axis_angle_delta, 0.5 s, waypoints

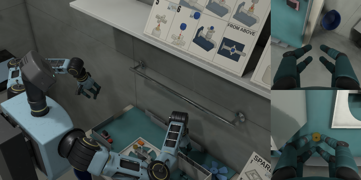R 547 -285 47, 8 -2 -100, -4 100 -2, 18, tips 19 -16 131, 19 19 131, -19 6 131, -19 -6 130. L 446 234 179, 33 0 -94, -36 93 -13, 20, tips 18 18 131, 19 -18 131, -19 -17 131, -19 18 131. Camera -334 -983 1264, 53 60 -60, 72 -69 -5

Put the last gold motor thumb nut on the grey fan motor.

right position: -1.9 2.3 0.7; rotation: -0.09 0.05 0.99 39.9; gripper: 0.3; thumb: 0.0 0.8 -0.3; index: 0.0 -1.5 -0.6; middle: 0.0 -1.2 -0.6; ring: 0.0 1.1 -0.6
left position: 0.0 0.0 0.0; gripper: 2.0; thumb: 0.1 0.0 0.0; index: 0.0 0.0 0.1; middle: 0.0 0.0 0.0; ring: 0.0 0.0 0.0
